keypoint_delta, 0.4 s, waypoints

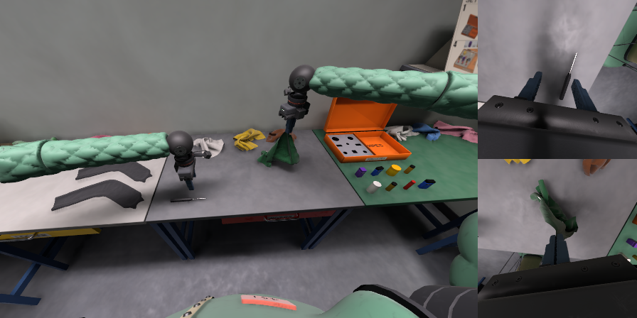R 219 396 585, 0 100 0, 90 0 43, 2. L -201 551 425, 0 100 0, 8 0 -100, 59. Base. Head -5 44. Camera 1441, 0 70 71, 100 0 0

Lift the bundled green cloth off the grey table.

R511537490506501500493501504 L543489530499500493498501505 B500500500
